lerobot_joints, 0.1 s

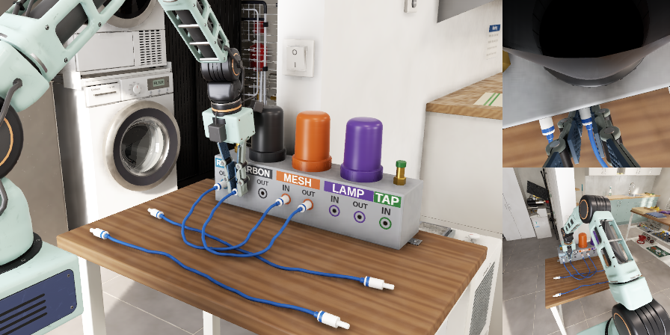R joints -2 48 10 82 -13 40 18, 657 84 823, 19 1 -98, -1 -100 -1, 14. Torso joints 299. Base. Camera -241 -600 1209, 78 56 -29, 58 -81 0
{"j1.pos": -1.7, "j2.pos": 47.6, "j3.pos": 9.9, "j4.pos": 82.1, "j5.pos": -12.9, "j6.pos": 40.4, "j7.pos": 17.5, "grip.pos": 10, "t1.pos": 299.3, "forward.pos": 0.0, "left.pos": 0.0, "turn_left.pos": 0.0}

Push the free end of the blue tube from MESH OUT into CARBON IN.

{"j1.pos": -1.7, "j2.pos": 47.6, "j3.pos": 9.9, "j4.pos": 82.1, "j5.pos": -12.9, "j6.pos": 40.4, "j7.pos": 17.5, "grip.pos": 23, "t1.pos": 299.3, "forward.pos": -0.1, "left.pos": 0.0, "turn_left.pos": 0.0}
